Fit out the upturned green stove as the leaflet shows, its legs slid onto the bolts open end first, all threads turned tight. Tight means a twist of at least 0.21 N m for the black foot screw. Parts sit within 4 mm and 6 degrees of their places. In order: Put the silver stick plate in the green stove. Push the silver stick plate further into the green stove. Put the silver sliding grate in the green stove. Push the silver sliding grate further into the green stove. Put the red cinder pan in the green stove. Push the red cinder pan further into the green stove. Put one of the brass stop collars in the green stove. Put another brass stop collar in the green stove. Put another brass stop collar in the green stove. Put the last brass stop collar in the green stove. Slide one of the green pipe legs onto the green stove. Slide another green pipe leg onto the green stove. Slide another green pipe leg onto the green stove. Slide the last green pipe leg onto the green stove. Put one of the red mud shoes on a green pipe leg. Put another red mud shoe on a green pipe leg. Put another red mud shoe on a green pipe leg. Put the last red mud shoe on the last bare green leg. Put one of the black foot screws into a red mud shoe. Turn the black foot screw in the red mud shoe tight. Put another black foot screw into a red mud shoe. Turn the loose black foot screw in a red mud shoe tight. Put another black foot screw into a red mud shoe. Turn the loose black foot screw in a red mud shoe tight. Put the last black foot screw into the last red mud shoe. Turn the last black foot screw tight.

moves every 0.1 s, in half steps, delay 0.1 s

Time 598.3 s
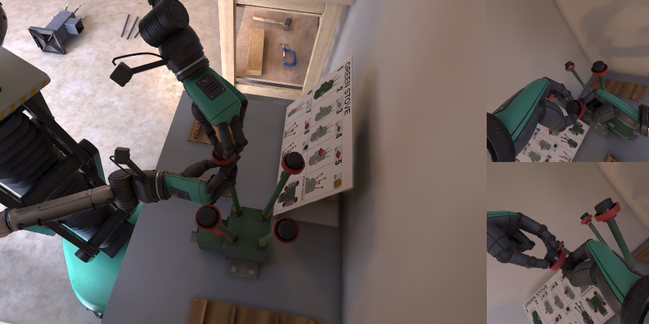C561 R499638326576502564564482425000t516546622i525552626m505541618r490543556l478542551e370629284 L493624327511598484417518553025t516473624i524432626m505434625r491458556l478458551e465561431

L492496494488392516500t500504500i499496500m500496500r500502503l501502502e557496408
L492498494488390516500t499503500i500498500m501497500r499501506l501503503e555494394
L492498494490392516500t499501500i500500499m501498500r499501505l500502506e545500393
L490498494491394518500l500501504e533508401
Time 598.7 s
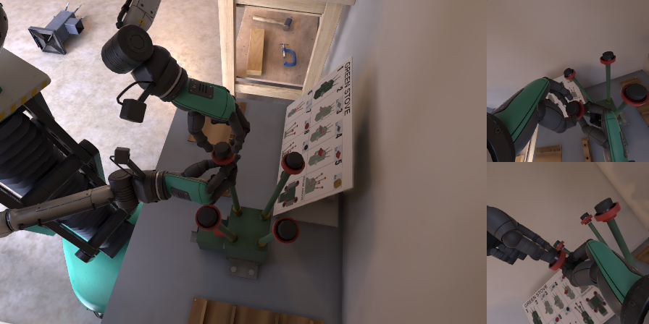C561 R499638326576502564564482425000t516546622i525552626m505541618r490543556l478542551e370629285 L493623327512598483403507475031t515477624i524429626m506431625r490460561l479461554e475561411

L492498494491394518500i500501500r500500502e521518407
Re494496490 L492500494491392518500r500500502l501500502e514522422
L492500494492410516500r500500502e508514444
L490504496498452510500r500500502
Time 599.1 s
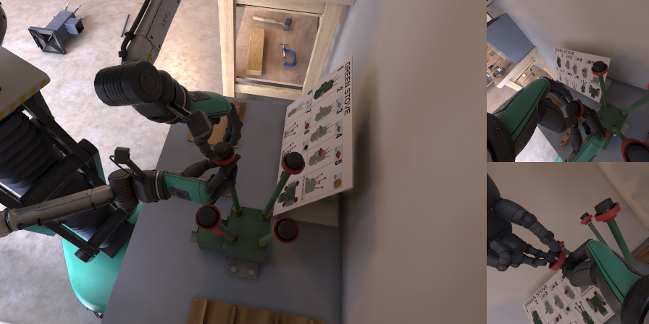C561 R499638326576502564564482425000t517546622i525552626m505541618r490543556l478542551e370629284 L493624326512598484450492414031t515477624i524430626m506430625r490460564l479461558e479564395

L492496496500484504500r500500502l500500501
Lr500500502l500500501
hold
hold
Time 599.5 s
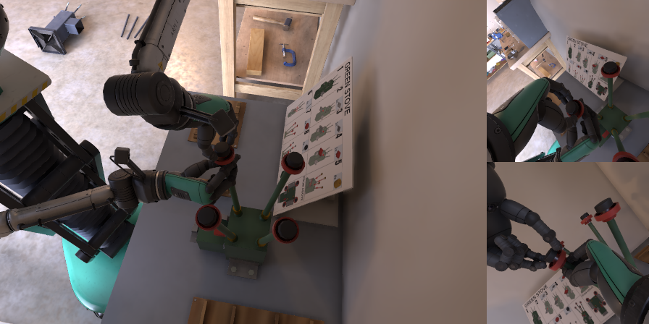C561 R499638326576502564564482425000t517546622i525552626m505541618r490543556l478542551e369630285 L493624326511598484453491412031t515477624i524430626m506430625r490460566l479461559e479565394

hold
L494500496
hold
L494498498
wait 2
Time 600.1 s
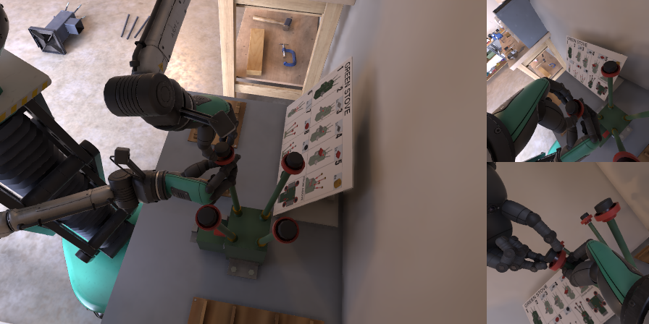C561 R499638326576502564564482425000t516546622i525552626m505541618r490543556l478542551e370630285 L493624326511598484453491412031t515477624i524430626m506430625r490460566l479461559e479565394

L496496494500504498500t500499500i500503500m500502500
L496496492502508498500t500496500i500506500m500505500
L496496494502512498500t500496500i500506500m500505500
L496498496502522496500t500496500i500501499m500505500
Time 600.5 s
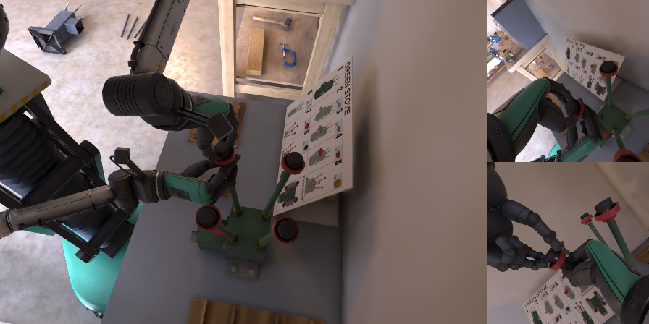C561 R499638326576502564564482425000t517546622i525552626m505541618r490543556l478542551e370630285 L493624326511598484448492415025t515474624i524432626m506433626r490460566l479461559e479565394

L494498496506554490500t500496500m500500499
L496496496510586484500t500501500i499504499m500501499
L496496496511600482500t501485496i498513498m500509497r500500499l500499499e486480568
L496496498512602484500t503470488i497520494m499517493r500500497l500499498
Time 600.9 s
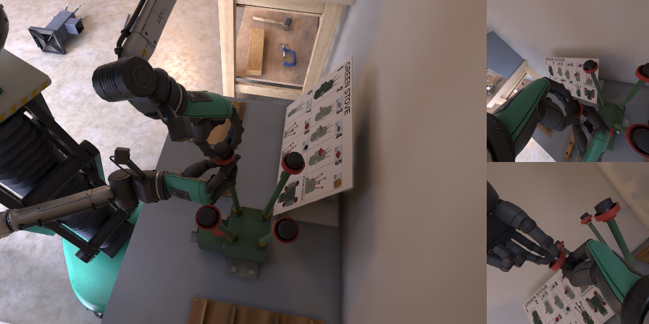C561 R499638326576502564564482425000t517546622i525552626m505541618r490543556l478542551e370629285 L494624326511598484410503456023t515473624i524434626m506435625r490460566l479461559e477562404

L496496498512602484500t505458479i497523491m499522490l501500497
L494498498511602482500m499520490r500500497l501499497e461494597
L496496498511604482500t504458479i497522491m499520490r500500497
L498496498512602484500t504460480r500500497l500500498
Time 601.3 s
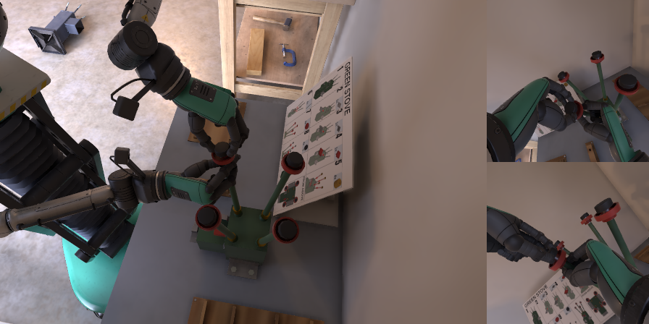C561 R499638326576502564564482425000t517546622i525552626m505541618r490543556l478542551e370629284 L493624326511598485406515532019t516471624i524436625m504437625r490460562l479460555e469560424

L498498500512594484500t503462482i497521492m501519491r500500497l500500498
L498498500510586486500t502466484i498520493m503515493l500500498
L498496498506566490500t501470488i498518494m503512495r500499497l500499498
L498496496502534494500t500473490i497516495m501511496l500499498
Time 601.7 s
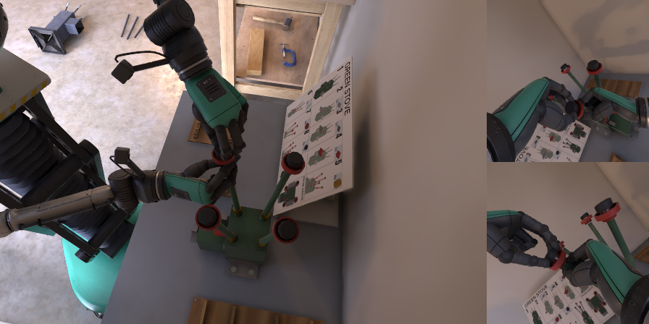C561 R499638326576502564564482425000t517546622i525552626m505541618r490543556l478542551e370629284 L494624326511598485447519583019t516471624i525435626m505437625r490459558l479459553e461561435

Lt499476492i497514496m501510496r500499498
Lt499479493i497513496m501509496r500499498l500499499
Lt499481494i497512497m501508497l500499499
Lt499481494i497511497m500507497r499499499
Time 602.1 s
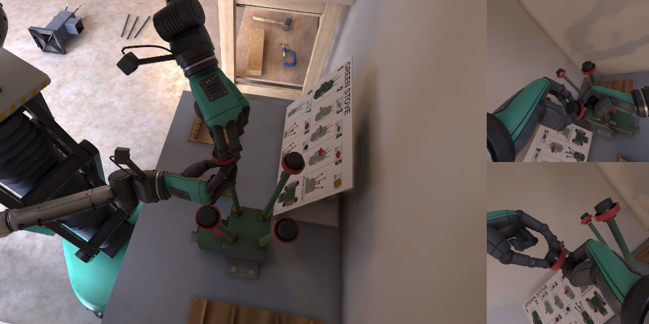C561 R499638326576502564564482425000t517546622i525552626m505541618r490543556l478542551e370629284 L494624326512598484449520584020t516472624i525435626m506437625r490458556l478458551e461561435

Lt499484495i498509497
L496498498500496500500t500494499i500504499m500503499r500499500
L496498498498488502500t500501500i501500500m501500500r501500500
L494498498496458508500t500501500i500499500m500499500
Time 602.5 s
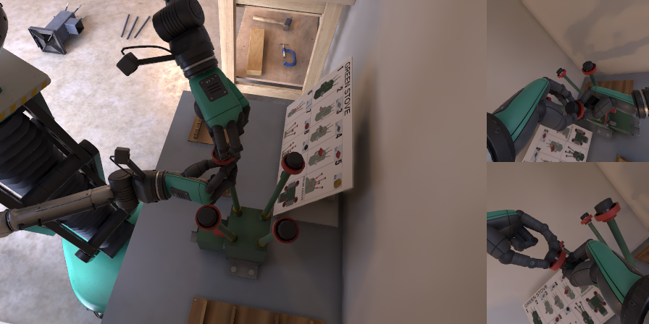C561 R499638326576502564564482425000t516546622i525552626m505541618r490543556l478542551e370629284 L494624326511598484442519579023t516474625i526434626m506436625r490458556l478458551e461561435

L490498500492424512500t500501500i499498500m500498500
L490496498488406514500t500502500i499498500m500498500
L492496496488396514500t500504499i499496499m500496499r500501501l500501501
L490496494488392516500t500503500r499500504l500502503e557498400
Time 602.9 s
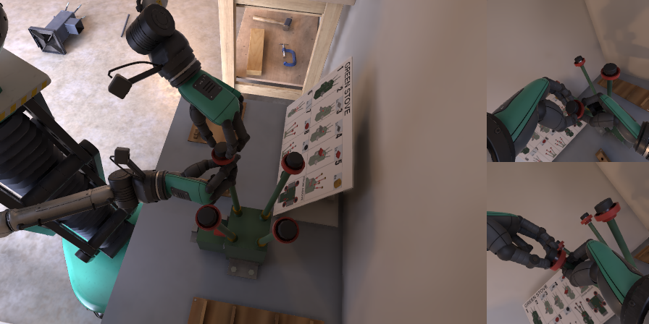C561 R499638326577502564564482425000t517546622i525552626m505541618r490543556l478542551e370629284 L493624327511598483403514519029t516476624i525430626m506432625r491459557l478459551e468562426

L490496492488392516500i499498499m500497500r499501503l501502506e551500393
L492496492490394516500i499500500r500501507l500500504e541502391
L492498494491394518500t499499500r500501505l500500502e531502403
Re490508492 L492502494491394518500i500501500r500500504l500500502e520514413
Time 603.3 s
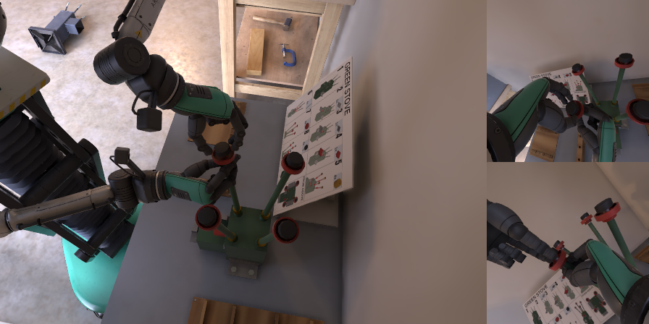C561 R499638326576502564564482425000t516546622i525552626m505541618r490543556l478542551e370629284 L493624327511598483413501451032t516477624i524429625m506430625r490460563l478460556e477562404

L492500494491394518500r500500502e512524426
L492494494492422512500r500500502
L492500496498464506500l500500501
Ll500500501
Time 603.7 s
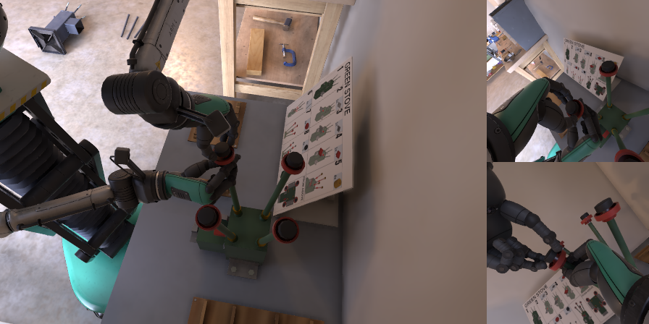C561 R499638326576502564564482425000t517546622i525552626m505541618r490543556l478542551e370629284 L493624326512598484452491413031t515476624i524430625m506430625r490460566l478460558e478566394

hold
Ll501501501
L496498494502502500500t500495500i500505500m500505500l501501501
L496496494502506500500
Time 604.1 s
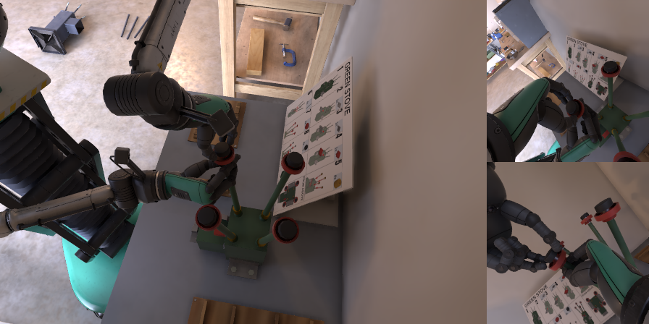C561 R499638326576502564564482425000t517546622i525553626m505541618r490543556l478542551e370629284 L493624326511598484452491413029t515475624i524431625m506431625r490460566l479461559e479566394

L496496494502510498500i500505500m500505500
L496496496502516496500t500496500i500499500m500505500
L496496496504542492500t501491497i499506498m500504498
L496498496508574488500t503474491i498514496m499511495r500500497l500500498
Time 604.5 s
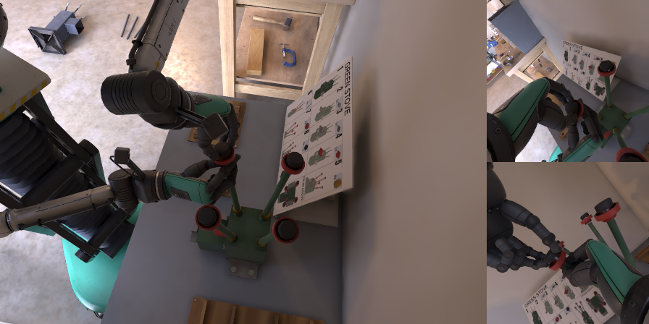C561 R499638326576502564564482425000t517546622i525553626m505541618r490543556l478542551e370629284 L493624326511598484437495422023t515472624i524432626m506435626r490460566l479461559e478565396

L496498496512594484500t503469487i498517494m499514493e490480562
L496496498511600482500t503469487i498517494m500515493r500500497l501500497
L498496498511602482500t504466485i497519494m500516493r500500497
L498496498511602482500t506462482i497520493m500518492r500500497l501499497
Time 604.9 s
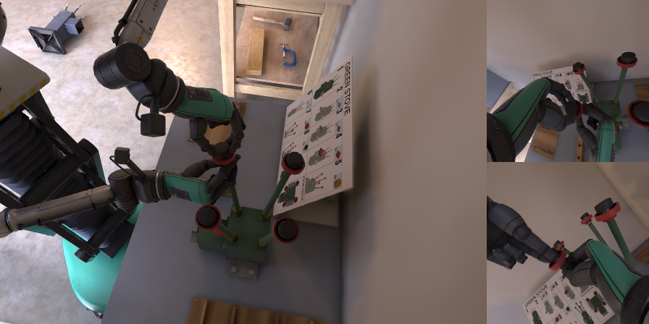C561 R499638326576502564564482425000t517546622i525553626m505541618r490543556l478542551e370628284 L493624326511598484402509485020t514470624i524435625m506436625r490460562l479461556e474562412

L498496498511604482500t506460480i496521492m499519491r500500497
L498496498512604484500r500500497l500500498
L498496496512598484500t506462481i496520492m499518491l500500498
Re492504492 L498496496510588486500t506464483i497520493m499517492r500499497l500500498e463490551
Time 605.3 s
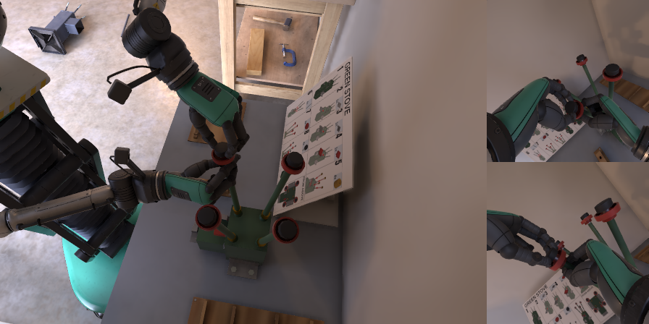C561 R499638326576502564564482425000t517546622i525552626m505541618r490543556l478542551e370628284 L493624326511598485426518565019t515470624i523434625m506436625r491460559l479460553e464562431

L498496498508578488500t505466485i498519494m499516493l500499498
L498496496504546492500t504467485i498518494m499515493
L498496496500516498500t503469486r499499499l500499499
L498496496500502500500t502472489i497516495m501512495l500499499
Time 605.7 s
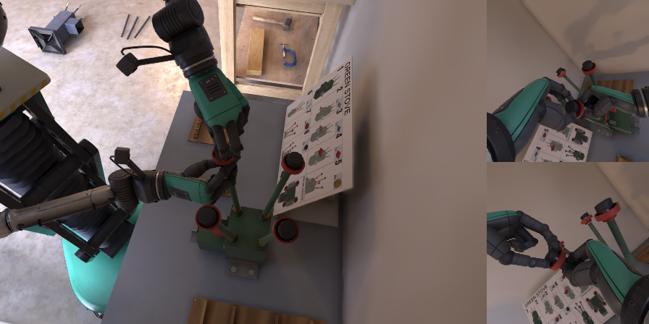C561 R499638326576502564564482425000t517546622i525552626m505541618r490543556l478542551e370628284 L494624326511598484449519584019t516470624i524434626m505437625r490459557l479459552e461560435

Lt502477492i498514496m501510496r499499499
Lt502476491r500499499
Lt501480493i498512496m500509496
L496496496500496500500t500493498i499504499m500503499
L496496496498486502500t499500500i499499500m499500500r500501501
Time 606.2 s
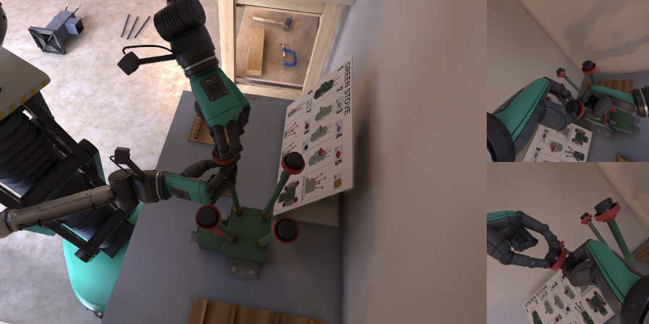C561 R499638326576502564564482425000t517546622i525553626m505541618r490543556l478542551e370628284 L494624326511598484447519583021t516471624i524433626m506436625r490458556l478459551e461560435

L492496498496454508500t500501500i500498500m500499500
L490496498492422512500t500501500i500498500m500498500
L490496496488404514500t501502500i500498500m500498500
L490496494486396514500t500505500i500496500m500496500r500500501l500501501e552500422
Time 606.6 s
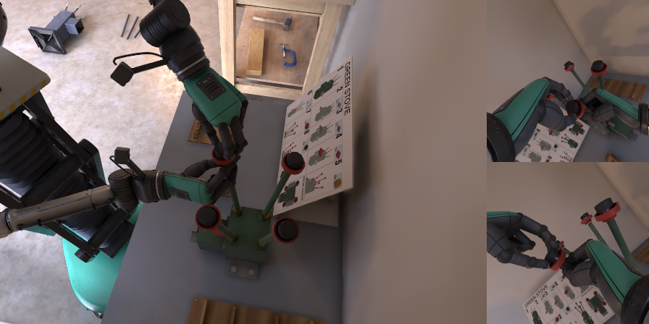C561 R499638326576502564564482425000t517546622i525553626m505541618r490543556l478542551e370628284 L493624327510598484418517554025t515473624i524431626m506434625r490459557l478459551e466561429

L492498494488392516500t500504500i500497500m500496500r500502503l500501503e555498402
L492498494490392516500i500500499m500498500r500501506l500501503e551500393
L490498494490392516500i500502500r500500504l501501506e541502395
L490500494491394518500r500500503l500500504
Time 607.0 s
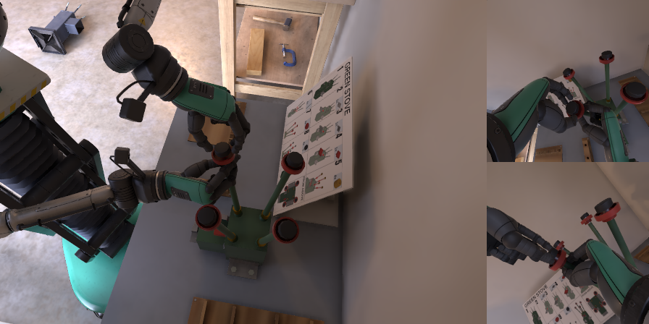C561 R499638326576502564564482425000t517546622i525552626m505541618r490543556l478542551e370629284 L493624327512598483406505467031t515477624i524429625m506430625r490460562l478460555e476561409

L492498494491394518500t500499500r500500502l500500503
L492500494491396518500r500500502l500500502e510524428
Re492498492 L492502496494426514500r500500502e505514454
L492500496498468506500r500500502
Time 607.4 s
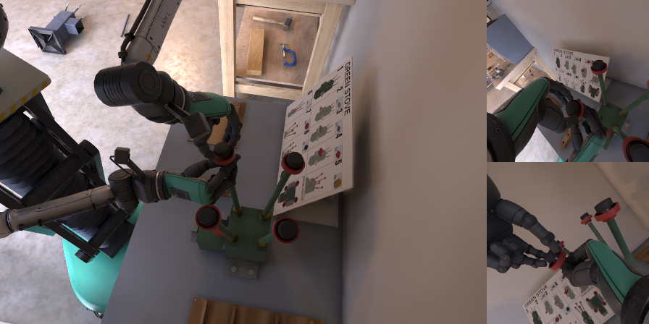C561 R499638326576502564564482425000t516546622i525552626m505541618r490543556l478542551e370628284 L493624326512598483446492416030t515476624i524430626m506430625r490460564l478460558e478565395

Lr500500502l501500501
hold
Ll500501501
hold
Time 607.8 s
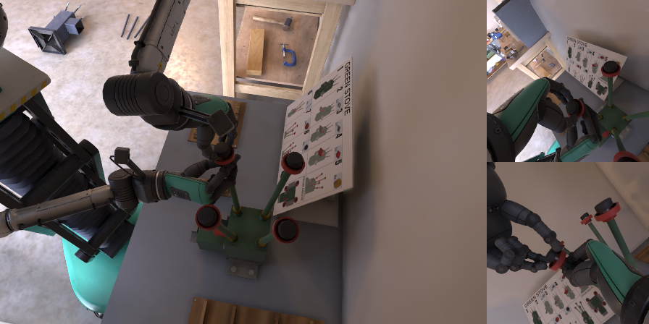C561 R499638326576502564564482425000t517546622i525552626m505541618r490543556l478542551e370629284 L493624326511598484452491413030t515476624i524430626m506430625r490460566l478461560e479566394

L496496496t500497500i500505500m500504500
L498496496502504500500t500496500i500506500m500505500
L498496494502508498500i500507500m500505500
L496496494502514496500t500497500i499501499m500505500
L494498494504530494500t501490498i499508498m500505498r500500499l501500499
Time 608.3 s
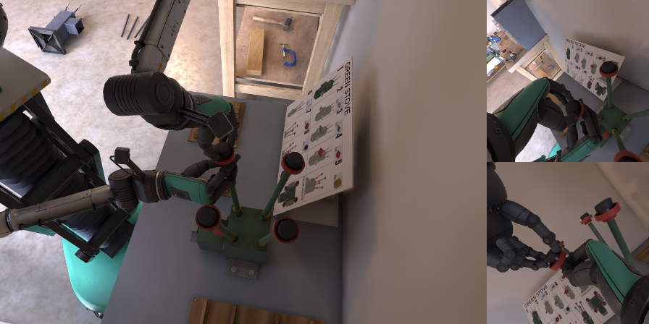C561 R499638326576502564564482425000t517546622i525553626m505541618r490543556l478542551e370629284 L493624326511598484445493417023t515473624i524433626m506436626r490460566l478461560e478565394

L496498496508562490500t502474491i498516495m500512495r500500497l501500497
L496496496510588486500t503469488i497519494m500514493e492480556
L496496496512598484500t504466485i497520493m499516492r500500497l501500497
L496496496511602482500t505463482i496521492m499518491r500500497l501499497
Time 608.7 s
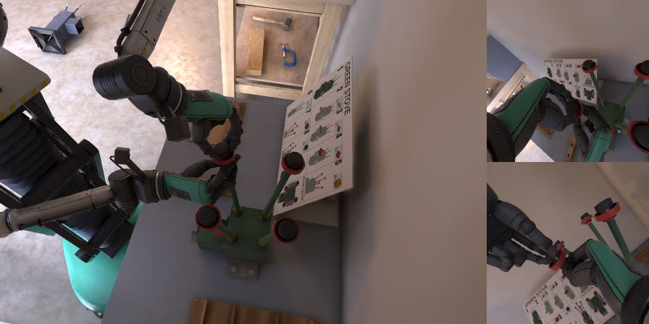C561 R499638326576502564564482425000t517546622i525553626m505541618r490543556l478542551e370629284 L493624326511598485405505468019t515471624i524435626m506437625r490460562l479461556e477562405

L496496498511602482500t505461481i497522491r500500497e467490597
L498496498511602482500t505463482r500500497l500500498
L498496498512604484500t505465483i497521492m499516492r500500497l500500498
L498496498512602484500t505467485i496518493m499515493l500500498
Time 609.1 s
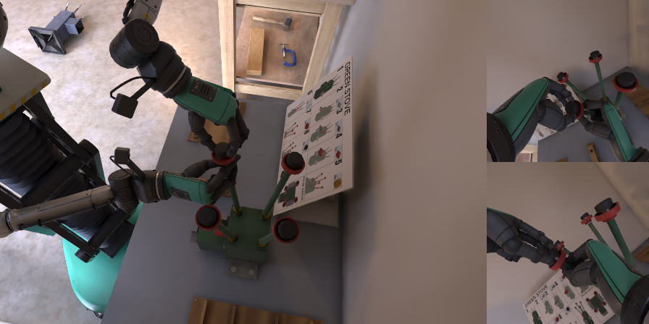C561 R499638326576502564564482425000t517546622i525553626m505541618r490543556l478542551e370629284 L493624326511598485408515536019t515470624i525435625m506437625r491460559l479461554e468561426

L498496496510592484500t504471488i496517494m500513494r500499498l500499498
L498496498510584486500t503472489i497517494
L498496496506560490500m500512494l500499499
L498496496502526496500t503473489r499499499l500499499
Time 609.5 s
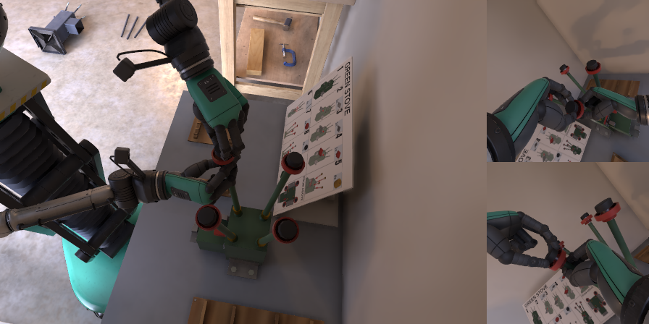C561 R499638326576502564564482425000t517546621i525552626m505541618r490543556l478542551e370629284 L494624326512598485447519582019t516471624i525435626m506437625r491460557l479460552e461561435

hold
Lt502477491i497515495m500510495r499499499l500499499
Lt502473490i497516495m500512495
L496496498498496500500t501486496i498508498m500506498
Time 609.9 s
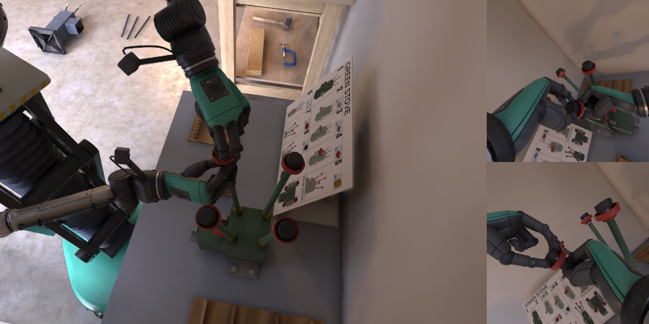C561 R499638326576502564564482425000t517546622i525553626m505541618r490543556l478542551e370629284 L494624326511598484449519584020t516471624i524435626m506437625r490459556l478458551e461561435

L496496498498492500500t500499500i501500500m499500500l500501500
L494496498498468504500t500501500i500499500m500499500
L492496498494434510500t500501500i500498500m500498500
L490496498488410514500t500502500i499498500m500498500
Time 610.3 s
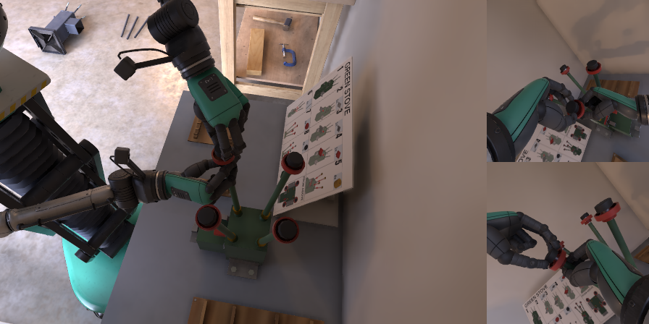C561 R499638326576502564564482425000t517546622i525553626m505541618r490543556l478542551e370629284 L494624327511598484422518560024t516473624i525432626m506435625r490459556l478459551e462562433

L490496496486398516500t500503500i500498500m500497500
L490496494488394516500i500497500m500497500e555502410
L490498492488392516500t500502500i500499500r500501502l501500501e555500392
L490498492490392516500i499500499m500498500r500501506l501501505e547500391
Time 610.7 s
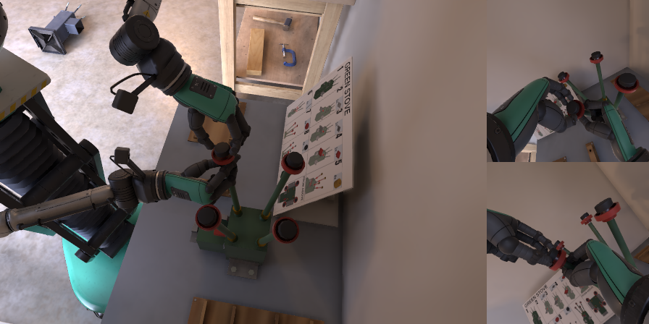C561 R499638326576502564564482425000t517546622i525553626m505541618r490543556l478542551e370629284 L493624327511598483401510495029t516475624i525429626m506432625r490459557l478459551e473563417

L490500494491394518500l501501504e535502399
Re492502492 L492500494491394518500m501499500e523510409
L492500494491394518500t499501500r500500502l500500502e514524420
L492496494492410516500r500500502e506520442
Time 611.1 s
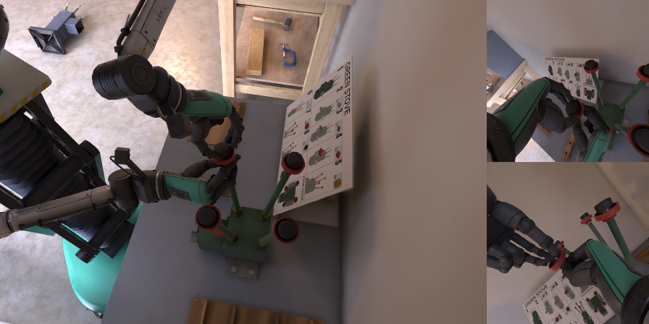C561 R499638326576502564564482425000t517546621i525552626m505541618r490543556l478542551e370629284 L493624326512598483441493419030t515476624i524430625m506430625r490460563l478460556e478565398

L492502496498452510500l500500502e503510470
Lr500500502l500500502
Lr500500502
L494494496500500500500r500500502
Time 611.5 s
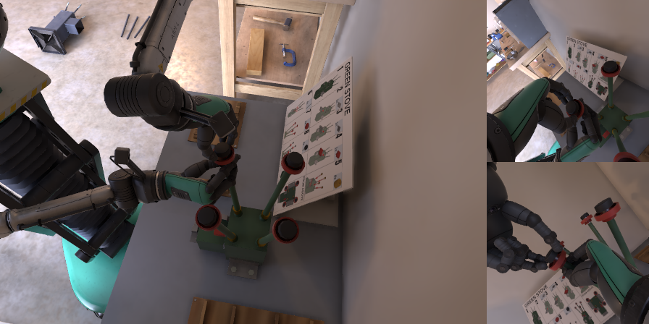C561 R499638326576502564564482425000t517546621i525553626m505541618r490543556l478542551e370629284 L493624326511598484452491413031t515476624i524430625m507430625r490460565l478460558e478567394

Ll501500501
L494498496
L494498496t500497500i500503500m500504500l501501501
L496498494502504498500i500504500m500505500
L498496494502510498500t500496500
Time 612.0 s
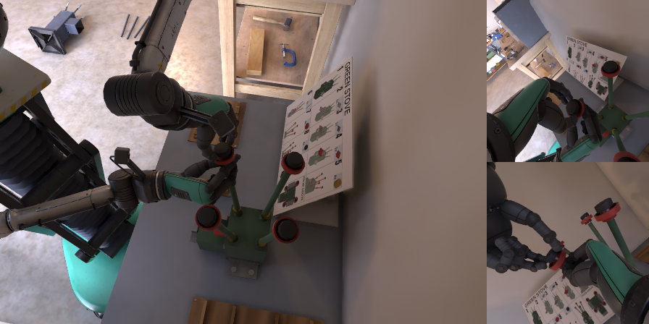C561 R499638326576502564564482425000t517546621i525553626m505541618r490543556l478542551e370629284 L493624326511598484452491413028t515475624i524431625m507432625r490460566l479461559e478566394

L496496494502516498500i500499500m500505500
L496496496504532494500t500497501m499500500
L496498496508564488500t500501500i499500500m500501500
L496498496510590484500t501488497i499507499m500507497r500500499l500500499e492478562
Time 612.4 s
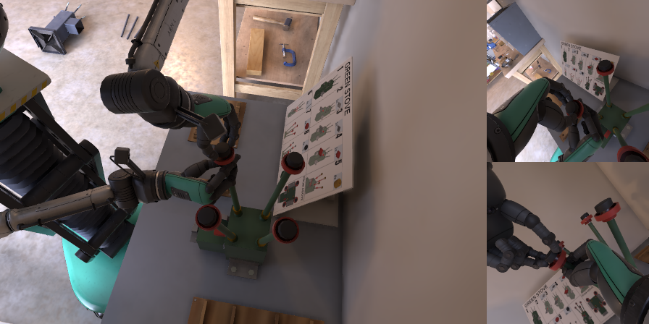C561 R499638326576502564564482425000t517546621i525553626m505541618r490543556l478542551e370629284 L493624326511598484435495424024t515473625i524431625m506434626r490460566l479461560e478565398

L496496498512600484500t503472489i498516496m500515493r500500497l500500498
L496496498512602484500t505459480i498522492m499522489l501500497
L496496498511602482500i498520493r500500497
L498494498511602482500t504460480i497520492m499521490r500500497l501499497e457488599
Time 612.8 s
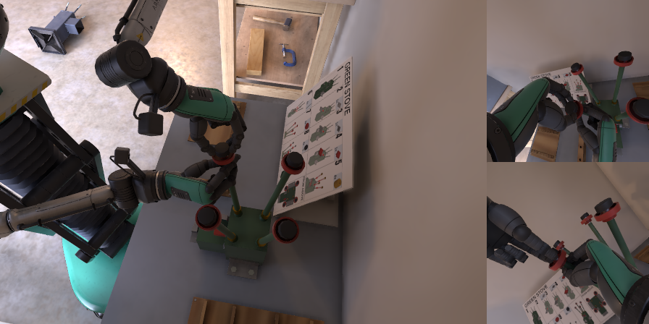C561 R499638326576502564564482425000t517546621i525553626m505541618r490543556l478542551e370630285 L493624326510598484401509489019t516471624i524435625m506436625r490460563l479461557e473562416

L498494498511602482500t504460480
L498496498512600484500r500500497l500500498
L498496498510592486500t503462481i497519493m498520490r500499497l500500498
L498496498508584488500t503464484i497518494m498519492l500500498e471494539
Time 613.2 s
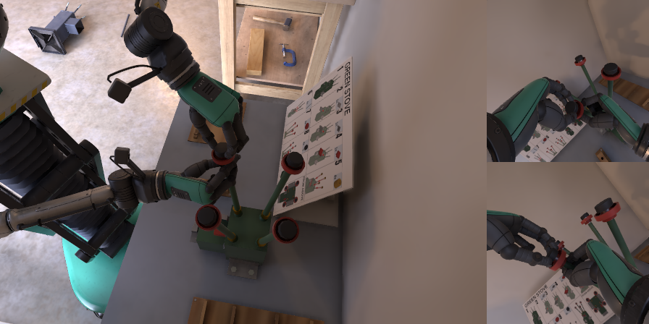C561 R499638326576502564564482425000t517546621i525553626m505541618r490543556l478542551e370629284 L494624326511598485423518561019t516470624i524435625m507436625r490460560l479461554e463561433

L498496498504556490500t502467485i497517494m498518492r500499497l500499498
L498494496500522494500t502468486
Lt501470487i498516494m500516492r500499498l500499499
Lt501471488i498516495m501515493l500499499
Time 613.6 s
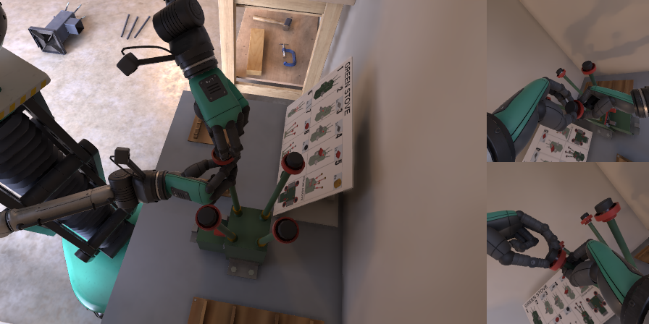C561 R499638326576502564564482425000t517546621i525553626m505541618r490543556l478542551e370628284 L494624326512598484449520584019t517470624i524434625m504437625r490459557l478460552e461560435

Lt500474490i498514496m501513494
L498496498500496502500t500487497i499506499m500506498
L498496498500492502500t499500500i499500500m499500500r500501500l500501501
L494496498498466506500t500501500i500499500m499499500
